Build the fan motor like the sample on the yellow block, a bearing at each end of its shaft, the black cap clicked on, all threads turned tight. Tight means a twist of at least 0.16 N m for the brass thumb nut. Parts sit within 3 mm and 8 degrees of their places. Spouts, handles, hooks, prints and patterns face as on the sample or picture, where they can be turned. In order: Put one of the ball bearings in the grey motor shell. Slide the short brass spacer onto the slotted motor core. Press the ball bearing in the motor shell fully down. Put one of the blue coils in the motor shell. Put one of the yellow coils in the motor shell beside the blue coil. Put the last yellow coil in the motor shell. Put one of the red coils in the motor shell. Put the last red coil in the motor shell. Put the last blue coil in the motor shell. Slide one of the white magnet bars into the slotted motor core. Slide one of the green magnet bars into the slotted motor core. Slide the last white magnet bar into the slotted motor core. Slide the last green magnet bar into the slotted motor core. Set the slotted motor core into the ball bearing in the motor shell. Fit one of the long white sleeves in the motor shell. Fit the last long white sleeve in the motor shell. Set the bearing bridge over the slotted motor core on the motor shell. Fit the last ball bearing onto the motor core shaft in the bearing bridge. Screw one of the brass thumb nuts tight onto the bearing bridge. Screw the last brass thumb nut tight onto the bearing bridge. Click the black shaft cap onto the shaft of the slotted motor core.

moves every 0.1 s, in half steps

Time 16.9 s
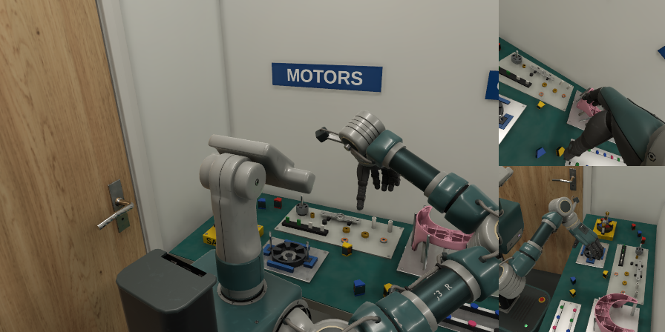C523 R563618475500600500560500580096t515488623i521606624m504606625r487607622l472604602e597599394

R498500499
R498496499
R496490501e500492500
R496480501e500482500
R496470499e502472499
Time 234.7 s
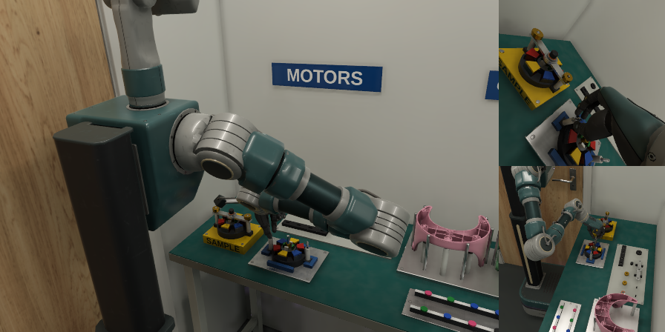C523 R501658505516599504517493598011t516534624i524561625m506561625r490543556l478542551e555609427

R544478532499506502500t499486500i500514500m500514500r500499504l500499502
R564490545499510504500t499486500m500512501r500498507l501498506
R576494552500512506500r500500504l500500504
R581496555500512506500r500500504l500499502
R581498555500514506500r500500502l500500502
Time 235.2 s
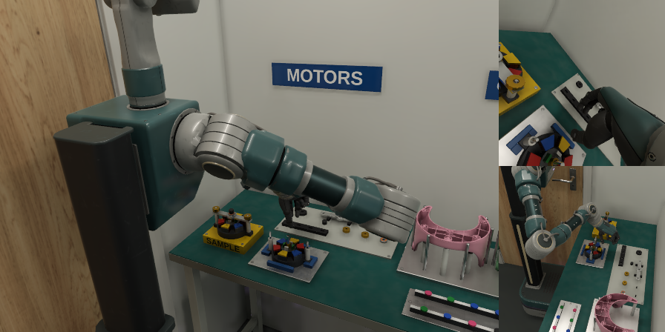C523 R520657518511599501527496596039t515520624i524574625m506574625r490541563l478540556e559602427

R579500556500516506500r500500502e510480514
R581502557500516506500r500500502e509482518
R581506557502516508500l501500502e505488519
R579510556502516508500r500499501
R576516552502514506500
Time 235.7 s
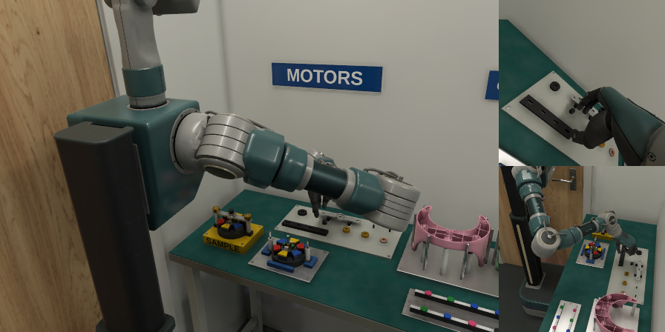C523 R542659533504600499541499591040t515519624i524574625m506574625r490541566l479540559e561598433

R573522551502514506500r500499501
R566528547502512506500
R558526541501508504500l500499500
R546522531501506502500
R533516522
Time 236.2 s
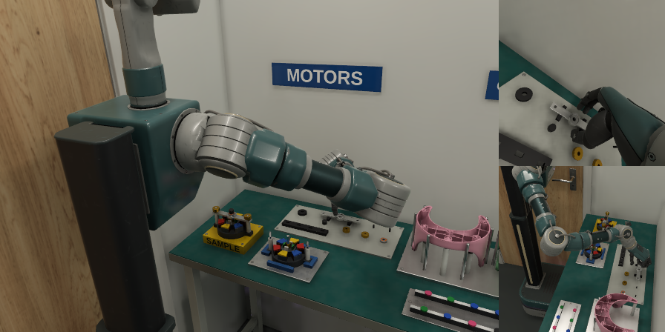C523 R558666544500600499548501588040t515519624i524574625m506574625r490540566l478539559e559601441

R517508510502502499500
R503500503
hold
hold
R496512501
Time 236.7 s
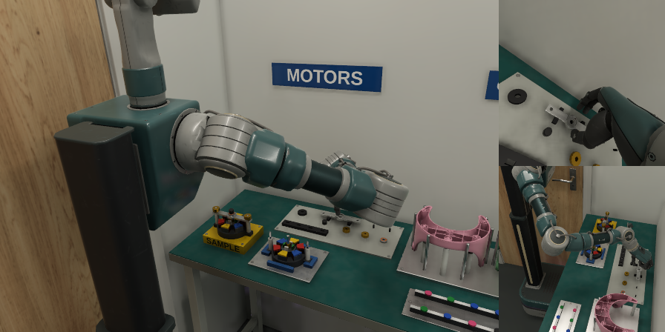C523 R559667545500600500548500587040t515519624i524574625m506574625r490540566l478539559e558601442

R494522502499500498500
R496528499
R496526499
R498520499
R498512501
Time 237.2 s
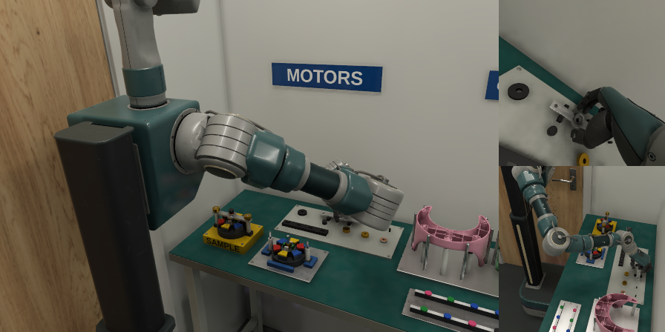C523 R559674545501600499548500587040t515519624i524574625m506574625r490540566l478539559e556604443

R498506499
R498504499
hold
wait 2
Rt500505500i499495500m500495500
hold
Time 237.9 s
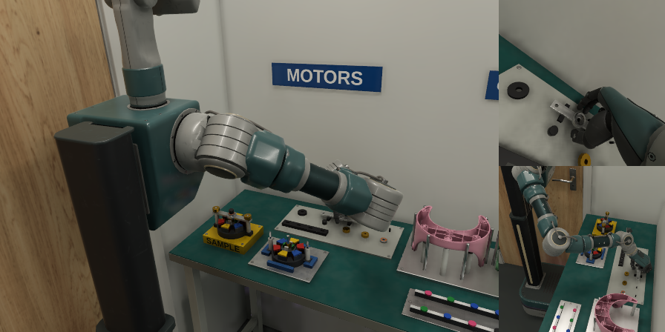C523 R559675545501600500548500588038t515520624i524573625m506573626r490540566l478539559e556605443

Rt500505500m500495500
Rt500504500i500496500m500495500
Rt500504500i500496500m500495500
Rt500504500i500496500m500495500
Rt500499500i500495500m500499500
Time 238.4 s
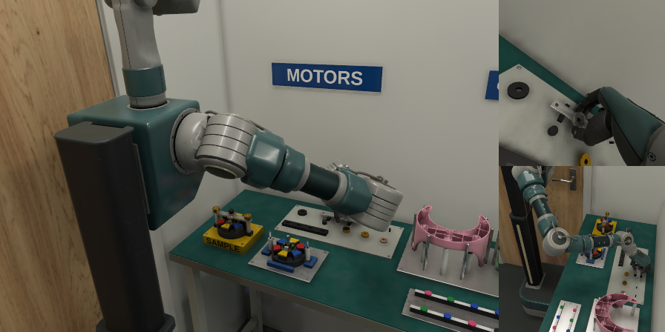C523 R559675545501600500548500588026t515525625i523567625m506566626r490540566l478539559e556605443

Rt500504499i500499500m500498499r500500499
Rt501509498i500498499m500496498r500500497l501501498
Rt501511497
R492488494t501511498i499496499m500495499r500500497l501501497
R483468484t500509498r500500497e513482486
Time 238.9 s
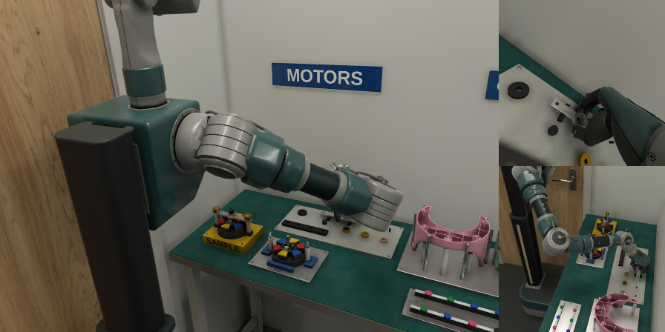C523 R559674545501600499548500587024t515527624i524566625m506565625r490540563l479540557e556604443

R472446472m500495498l500500498
R461430461t500507499i500496499m500496498r500500497l500500498
R450426451t500506499l500500498
R445426446t500507499r500501497l500501498
R439438440t500509498l500501498
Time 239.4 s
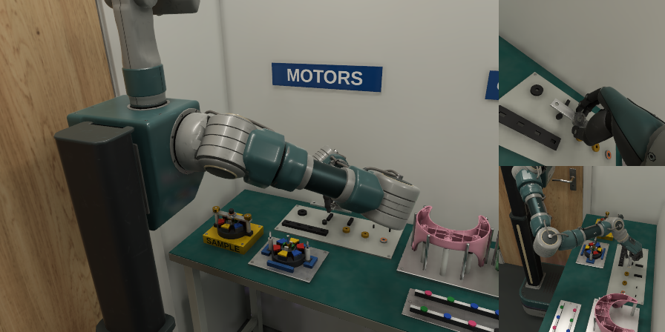C523 R549657534501600500549499587024t515526625i524566625m506564625r490540560l479540554e561597433

R433456433i499496499r500501498l500501498
R427476426r500501498l500501498
R424492423e504488460
R423502421e501492465
R424508423r500501499e498500468
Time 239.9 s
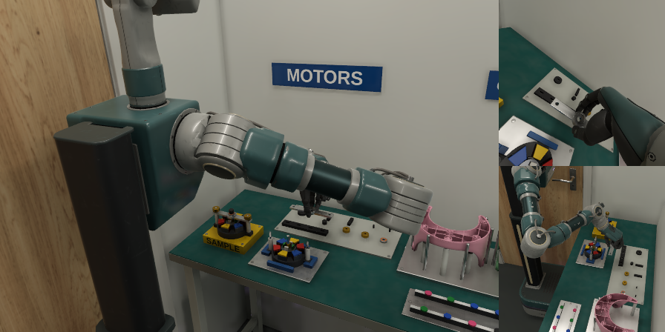C523 R530651515501600500549499587024t515526624i523566625m506565625r490542557l478542551e562594422

R427512428
R436514436t501508498i500497499m500497499r500501499
R446516446t501507498
R458516459r500500501l501500501
R473512474t500506499
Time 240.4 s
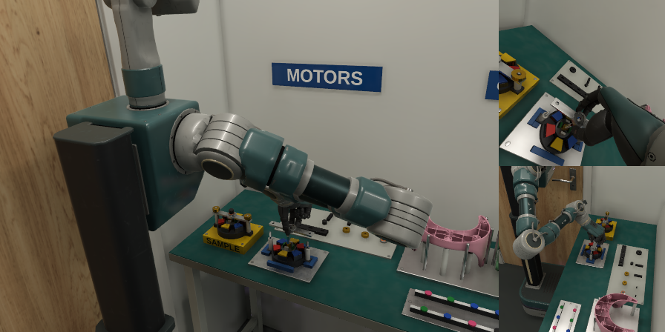C523 R515654499500600500549499587024t515526624i524566625m506565625r490542556l478542551e560598417

R487506489r500500502
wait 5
R498500499
hold
hold
hold
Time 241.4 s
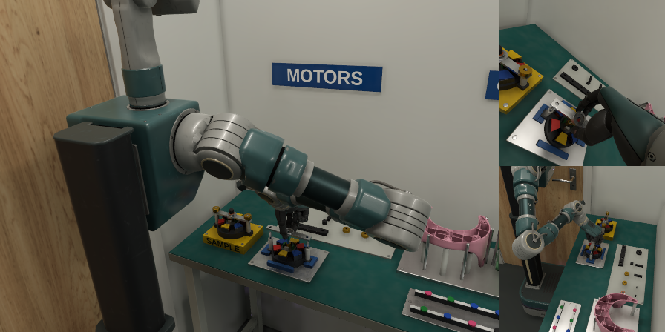C523 R514655498500600500549500587024t515526625i524566625m506565625r490542558l479542552e560598416

R498502501501498502500
R498506501500492506500
R498508499500490506500
R498506499
R496504499
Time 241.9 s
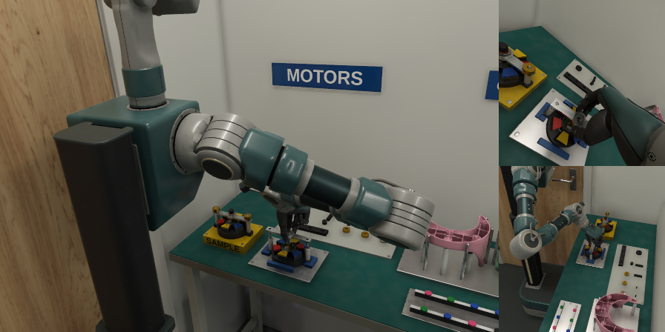C523 R514657498497600500544502590024t515526625i524566625m506565625r490542558l479542552e561596414

R496504501
R498504501
R499502498
hold
R499502498m500498500l500499501
